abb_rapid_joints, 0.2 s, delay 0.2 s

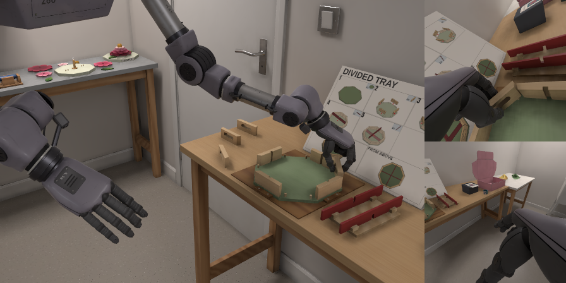R joints -18 12 130 31 -69 18, 379 -203 180, 0 50 -86, 100 0 0, 96, tips 15 -12 123, 26 105 124, 5 106 125, -16 106 122, -40 102 103. L joints 25 11 52 -3 -39 20, 609 412 43, 4 2 -100, -94 -33 -5, 8, tips 15 -35 124, 21 -59 125, 5 -57 125, -12 -42 56, -28 -39 52. Torso joints 586. Base. Camera 879 -606 610, -51 74 -43, 82 57 -1
T_ROB_R: MoveAbsJ [-18.3,11.5,130.0,31.5,-69.0,18.4], vmax, fine, tool0;
T_ROB_R: g_MoveTo 96.0;
T_ROB_R: Set_thumb [15.0,-12.1,123.1];
T_ROB_R: Set_index [25.9,105.5,124.4];
T_ROB_R: Set_middle [5.0,106.4,125.3];
T_ROB_R: Set_ring [-16.1,106.2,121.7];
T_ROB_R: Set_little [-39.7,102.0,103.2];
T_ROB_L: MoveAbsJ [24.6,10.7,52.5,-3.4,-39.3,20.0], vmax, fine, tool0;
T_ROB_L: g_MoveTo 8.3;
T_ROB_L: Set_thumb [15.3,-34.7,123.9];
T_ROB_L: Set_index [21.5,-58.9,125.2];
T_ROB_L: Set_middle [5.0,-57.1,125.4];
T_ROB_L: Set_ring [-11.7,-42.1,56.3];
T_ROB_L: Set_little [-27.6,-39.4,51.6];
Set_torso [586.2];
Set_base [0.0,0.0,0.0];

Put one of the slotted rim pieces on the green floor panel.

T_ROB_R: Set_thumb [15.0,-12.0,123.1];
T_ROB_R: Set_index [25.9,105.4,124.4];
T_ROB_R: Set_ring [-16.1,106.2,121.8];
T_ROB_L: MoveAbsJ [25.5,10.4,48.8,-4.0,-36.5,20.4], vmax, fine, tool0;
T_ROB_L: g_MoveTo 0.0;
T_ROB_L: Set_thumb [17.2,-56.3,115.2];
T_ROB_L: Set_index [20.5,-48.1,121.1];
T_ROB_L: Set_middle [5.0,-44.1,118.4];
T_ROB_L: Set_ring [-11.6,-42.6,55.7];
T_ROB_L: Set_little [-27.5,-39.9,51.1];
Set_base [0.1,0.0,0.0];
